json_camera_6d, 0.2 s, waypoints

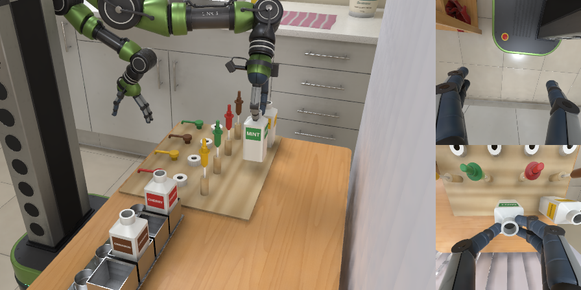R 99 -84 1053, -1 86 50, 23 -49 84, 20, tips 0 -18 144, 12 19 146, -12 18 146. L -328 -113 1568, -1 86 50, -95 -17 27, 126, tips 0 75 145, 12 -74 147, -12 -74 147. Base. Camera 1394, 1 -86 -50
{"right": {"position": [0.099, -0.084, 1.053], "rotation": [-0.972, -0.126, 0.198, 0.235, -0.489, 0.840], "gripper": 0.020, "thumb": [0.000, -0.018, 0.144], "index": [0.012, 0.019, 0.146], "middle": [-0.012, 0.018, 0.146]}, "left": {"position": [-0.328, -0.113, 1.568], "rotation": [-0.315, 0.475, -0.822, -0.949, -0.170, 0.266], "gripper": 0.126, "thumb": [0.000, 0.075, 0.145], "index": [0.012, -0.074, 0.147], "middle": [-0.012, -0.074, 0.147]}, "base": [0.000, 0.000, 0.000]}

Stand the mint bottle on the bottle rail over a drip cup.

{"right": {"position": [0.078, -0.069, 0.986], "rotation": [-0.972, -0.127, 0.198, 0.236, -0.492, 0.838], "gripper": 0.005, "thumb": [0.000, -0.011, 0.141], "index": [0.012, 0.012, 0.144], "middle": [-0.012, 0.012, 0.144]}, "left": {"position": [-0.328, -0.113, 1.568], "rotation": [-0.315, 0.477, -0.820, -0.949, -0.170, 0.266], "gripper": 0.126, "thumb": [0.000, 0.075, 0.145], "index": [0.012, -0.074, 0.147], "middle": [-0.012, -0.074, 0.147]}, "base": [0.000, 0.000, 0.000]}
